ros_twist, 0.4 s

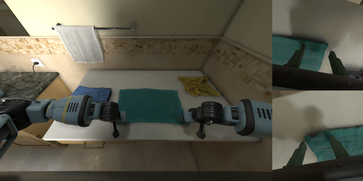R 443 -301 810, 31 1 -95, 0 100 0, 60. L 449 109 808, 32 0 -95, 0 100 0, 60. Base. Head 0 46. Camera 187 0 1331, 70 0 -72, 0 -100 0

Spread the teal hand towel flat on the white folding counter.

right_twist: {linear: {x: 0.001, y: -0.025, z: 0.010}, angular: {x: 0.00, y: 0.00, z: 0.00}}
right_gripper: {position: 0.060}
left_twist: {linear: {x: 0.000, y: 0.026, z: 0.011}, angular: {x: 0.00, y: 0.00, z: 0.00}}
left_gripper: {position: 0.060}
cmd_vel: {linear: {x: 0.000, y: 0.000}, angular: {z: 0.000}}
head: {pan: 0.00, tilt: 0.00}
